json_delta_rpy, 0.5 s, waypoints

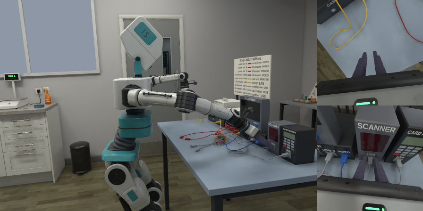R 736 -249 47, 76 9 -64, 12 -99 0, 25. L 411 383 143, 10 -2 -99, -20 -98 0, 22. Base. Camera 192 -1325 444, -1 99 -15, 100 0 -5

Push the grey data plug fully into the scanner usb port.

{"right": {"position": {"x": 0.0, "y": 0.7, "z": -2.3}, "rotation": {"roll": -0.1, "pitch": -0.2, "yaw": 0.0}, "grip": 0.00}, "left": {"position": {"x": -0.1, "y": 0.0, "z": 0.1}}}
